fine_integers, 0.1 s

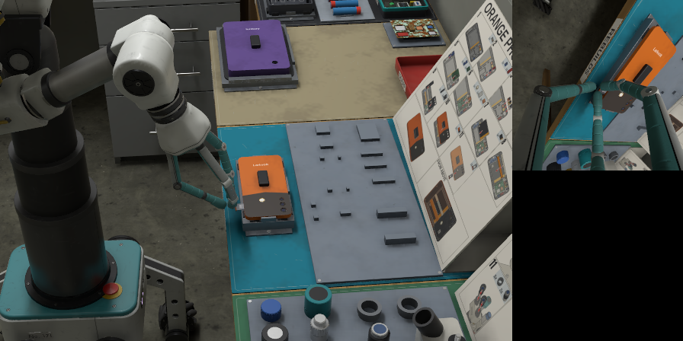R 342 -239 35, 40 3 -92, 91 8 40, 7, tips 0 -10 200, 9 5 199, -8 5 200. Base. Camera 343 -1325 958, 3 78 -62, 100 -5 0
34200,-23892,3520,19117,20850,4338,699,0,-968,19964,920,543,19947,-804,473,20002,0,0,0

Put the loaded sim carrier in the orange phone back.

34175,-23883,3526,19082,20817,4386,0,0,-473,19965,526,298,19947,-311,178,20003,0,7,1
